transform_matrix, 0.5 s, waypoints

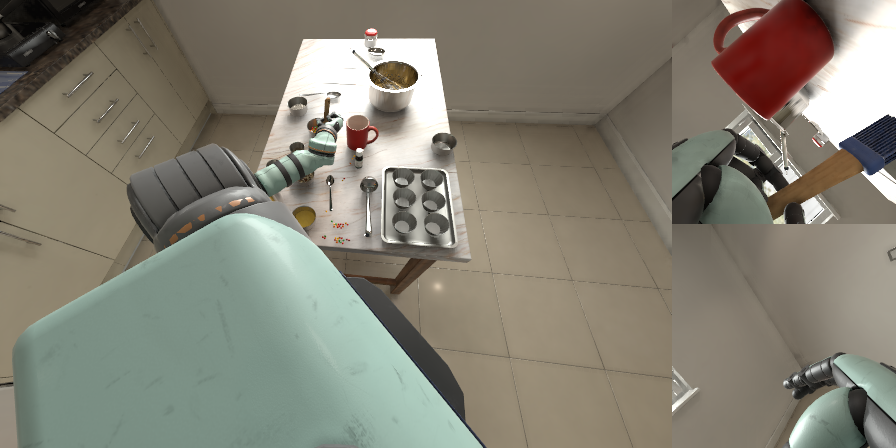R 495 54 1396, 50 83 -25, 84 -53 -8, 81, tips 13 -10 103, 18 89 104, 3 90 105. L 429 611 920, 17 98 -12, -98 17 3, 5, tips 16 -26 90, 15 -51 91, 5 -37 55. Head 52 60. Camera 65 54 1416, 25 39 -89, 78 -62 -5
right matrix: 0.198 0.845 0.497 0.495 0.176 -0.529 0.830 0.054 0.964 -0.078 -0.253 1.396; gripper: 0.081; thumb: 0.013 -0.010 0.103; index: 0.018 0.089 0.104; middle: 0.003 0.090 0.105
left matrix: -0.050 -0.985 0.167 0.429 -0.113 0.172 0.979 0.611 -0.992 0.031 -0.120 0.920; gripper: 0.005; thumb: 0.016 -0.026 0.090; index: 0.015 -0.051 0.091; middle: 0.005 -0.037 0.055
head: 0.900 1.052

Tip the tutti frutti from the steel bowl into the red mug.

right matrix: 0.199 0.844 0.497 0.495 0.173 -0.530 0.830 0.054 0.965 -0.079 -0.251 1.396
left matrix: -0.051 -0.985 0.167 0.432 -0.113 0.172 0.979 0.614 -0.992 0.031 -0.120 0.916; gripper: 0.000; thumb: 0.015 -0.030 0.089; index: 0.016 -0.047 0.090
head: 0.887 1.035
